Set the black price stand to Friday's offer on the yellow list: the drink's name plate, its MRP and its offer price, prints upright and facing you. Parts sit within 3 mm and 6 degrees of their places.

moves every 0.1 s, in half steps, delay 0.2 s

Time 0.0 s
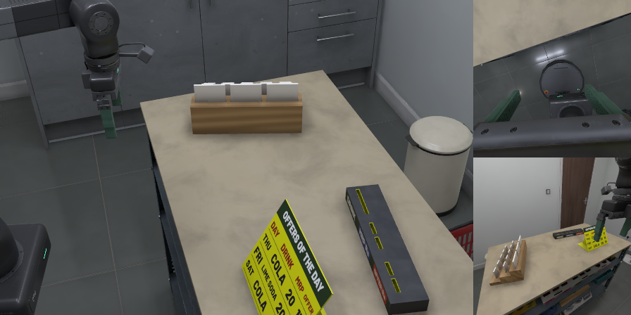C537 R428681524500600500503500400110e342604498

hold
B504500503
B515502509
B529503518
B542505526
B552506532
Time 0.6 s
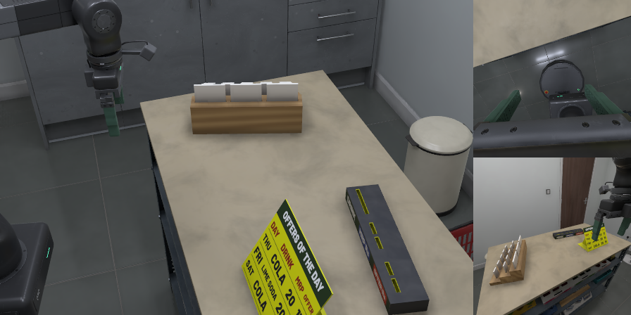C537 R433681528500600500506500400110e348604499

B557507536
B558507537
B555507535
B548506531
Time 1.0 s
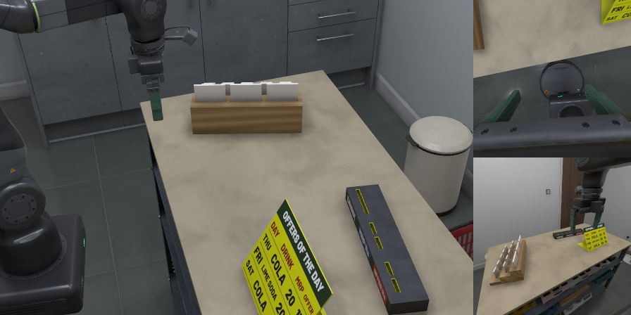C537 R454681543500600500517500401110e372604505

B538505524
B525503516
B511501507
hold
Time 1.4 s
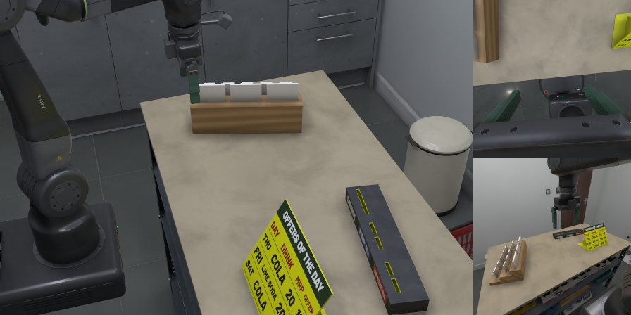C537 R468681555500600500524500403110e389604511

hold
hold
hold
hold
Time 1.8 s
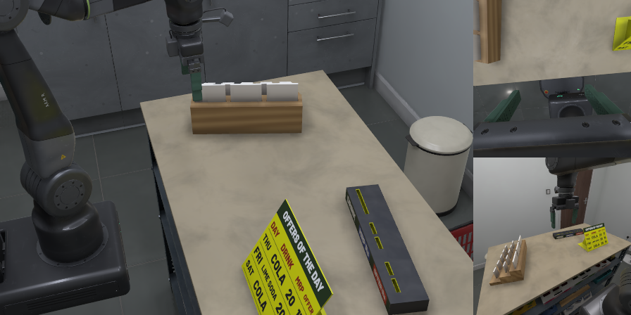C537 R468681555500600500524500403110e389604511

hold
R506506515500500500460
R514512532500502500460
R526522552500504500460
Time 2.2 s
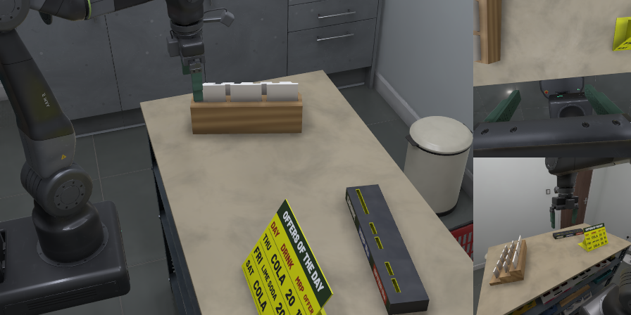C537 R469681556500600500524500403110e390604512

R533528569500508500500
R538532582500510500460
R539534586500512500460
R541536588502512500462
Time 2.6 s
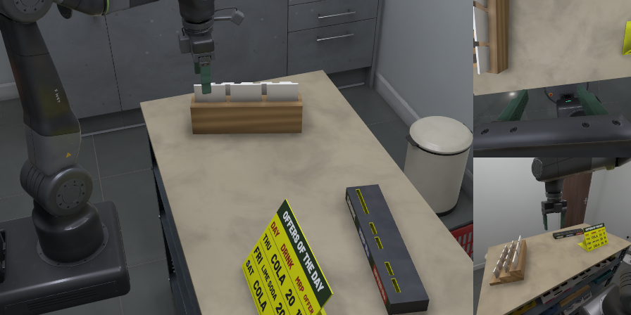C537 R475687571500600499519499402065e401605522

R541536588502514500500
R541534588502514498500
R539534588502512498500
R539536586500512500500
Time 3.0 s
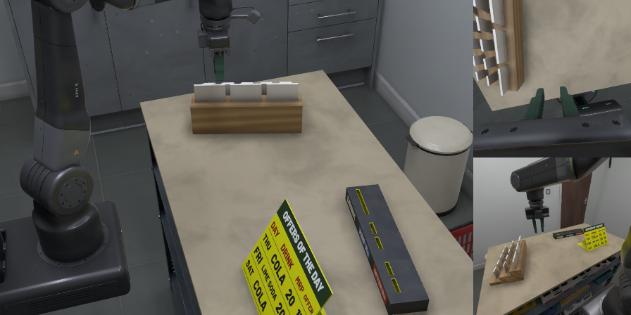C537 R485695591500600499509499400027e414609537

R539538586500514500500
R540540584502514498500
R536544579502512498500
R532546567502508500500
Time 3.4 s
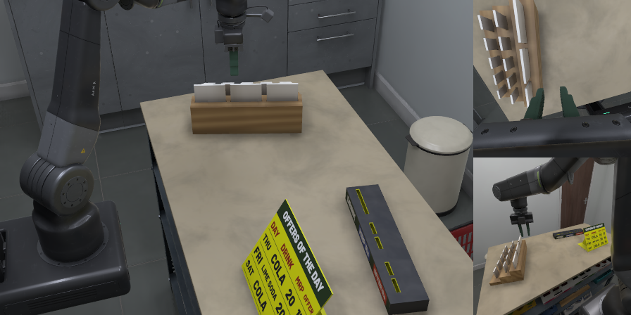C537 R494704610500600499499499400027e426617554

R524546549502504500500
R513540528
R505532511
R500518502
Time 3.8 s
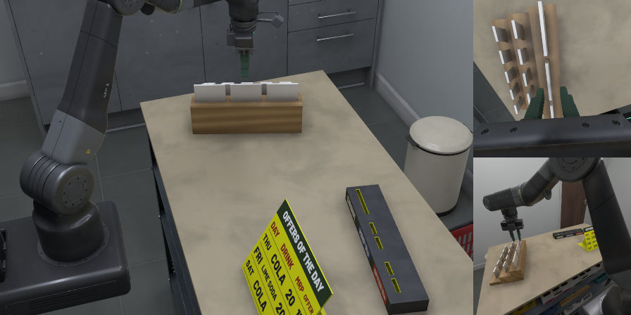C537 R499714622499600499495499400027e433625564

hold
hold
hold
hold
hold
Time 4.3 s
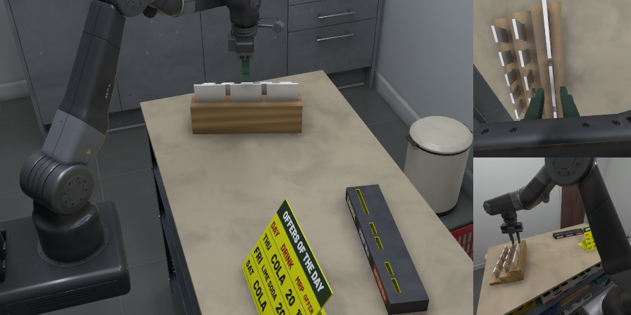C537 R499717622499600500495500400027e434626565

R499496496
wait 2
R499498496
hold
R498500498
R496514498
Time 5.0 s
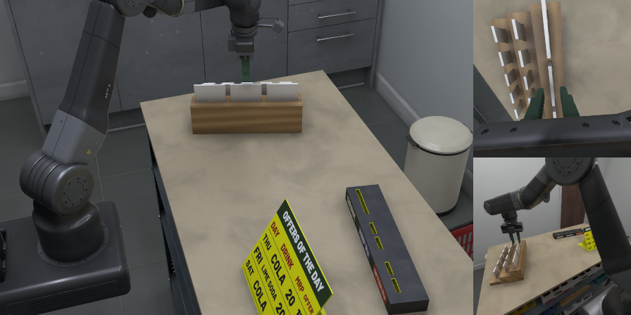C537 R499716622499600500495500400027e434626565

R494528497
R494542497
R496548498
R498540498
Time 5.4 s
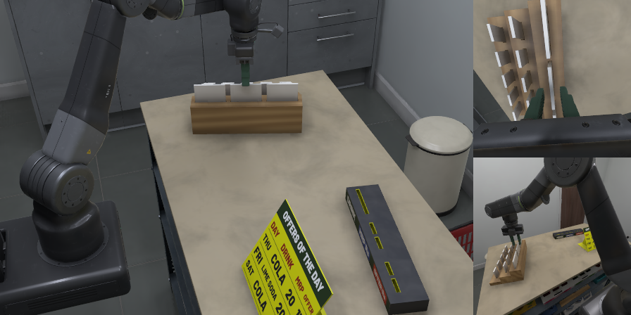C537 R499722622499600500495500400027e434627566

R498526498
R498514498
hold
hold
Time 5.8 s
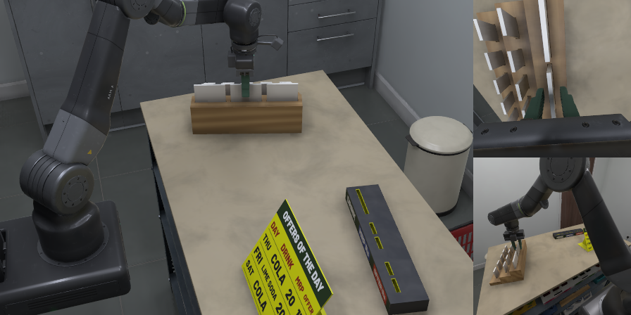C537 R499729622499600500495500400027e436629568

hold
R498498498500500500474
hold
hold
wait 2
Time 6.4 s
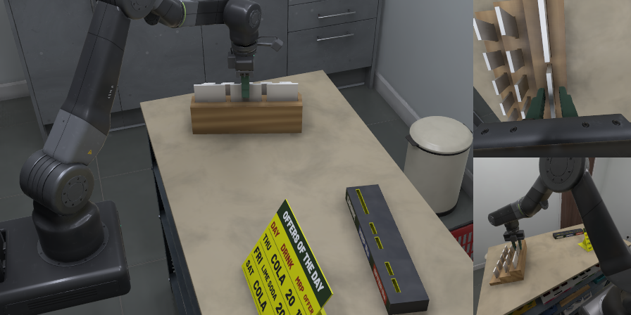C537 R499730622499600500495500400006e436629568

hold
R498488498
R498472498
R501452496
R501434496
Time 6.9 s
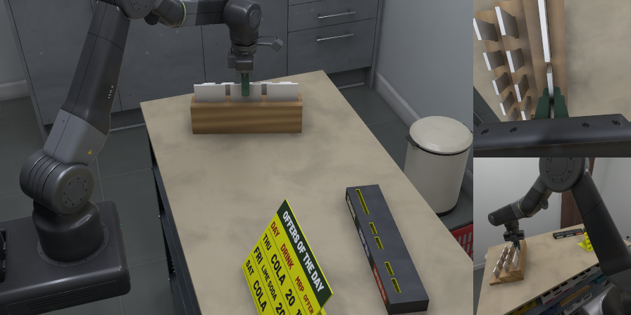C537 R499728622499600500495500400006e435628567

R503420490500496500500
R508416483500490500500
R516424472500484500500
R525438461500476500500
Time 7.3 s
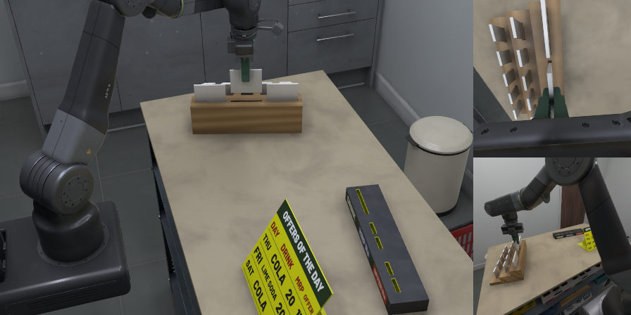C537 R499713621500600500497500400006e433624563

R535454448500470500500
R540472437500466500500
R548490428500460498500
R555506418500456498500
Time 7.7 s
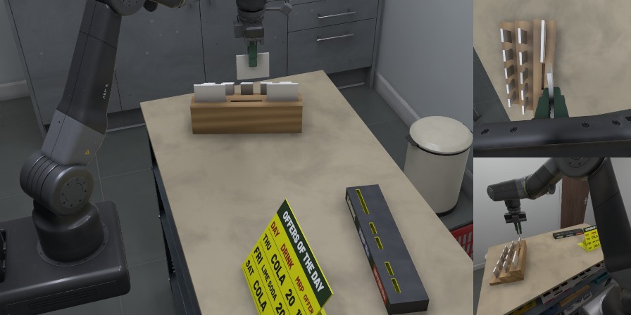C537 R506701612499600500517500401006e434622557

R558516413500454500500
R558522413498454500500
R558524413498454498500
R556524412500454498500
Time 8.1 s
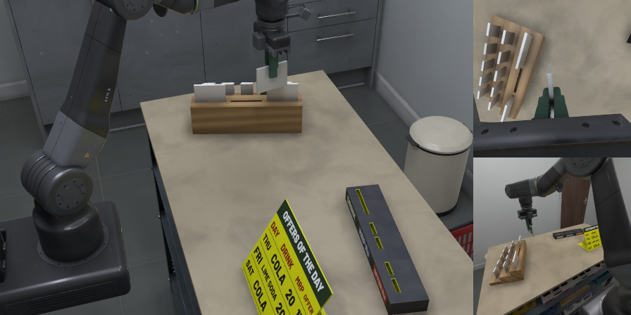C537 R518703594499600500549501413006e440622551

R556524412500452500500
R557524415500452500500
R559522417500454498500
R557522415498454498500
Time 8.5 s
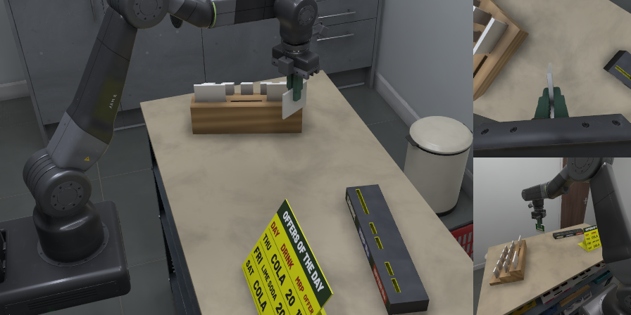C537 R531709575499600500576501436006e449625545

R555522414498452500500
R557524415500452500500
R557526415500454498500
R557526415500454498500
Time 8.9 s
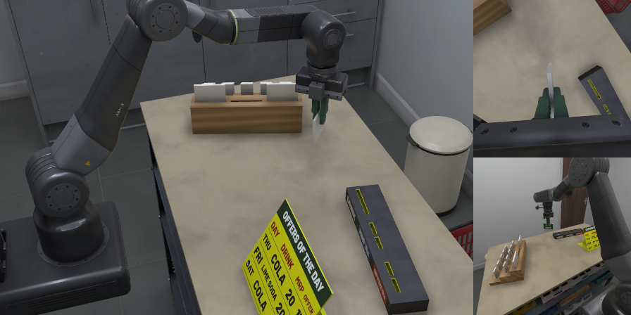C537 R544715557499600500594501467006e459630539

R555530416498458500500
R555536418498464500500
R547544432500474498500
R533550448500488498500
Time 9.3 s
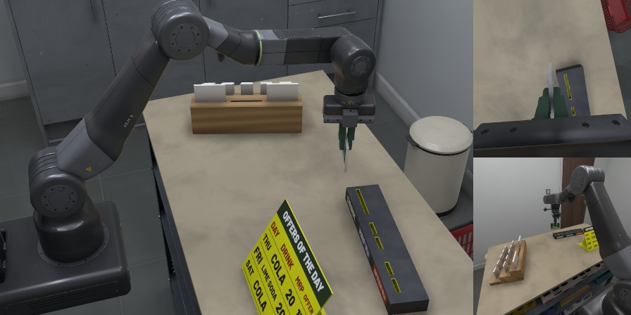C537 R557721538499600500600501499006e470638532

R518550470500496498500
R506542489
R500528498
R498510500
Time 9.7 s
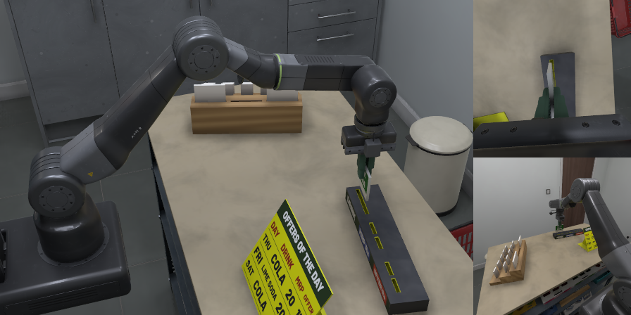C537 R564732528500600500600500508006e476644529

hold
hold
R498498502
hold
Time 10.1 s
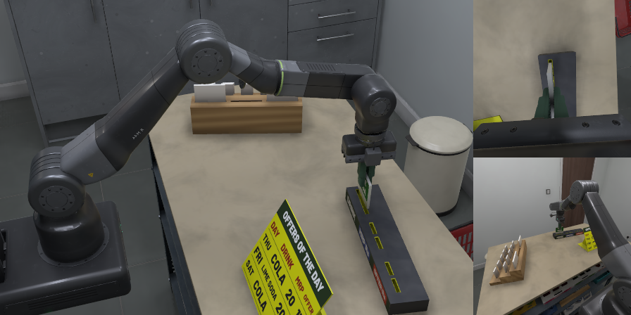C537 R564735528500600500600500508006e477645529

R498500504
hold
hold
R498498502
hold
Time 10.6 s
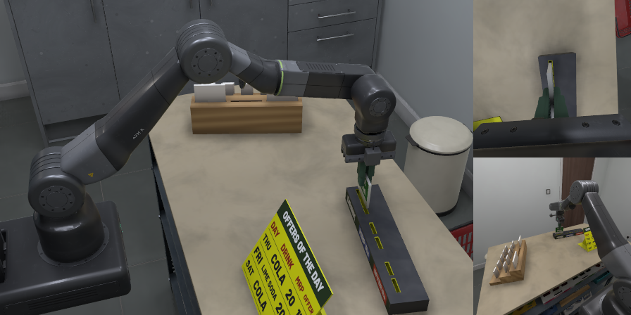C537 R564735529500600500600500508006e477645529

hold
R498508500
R498520500500498500500
R498524500
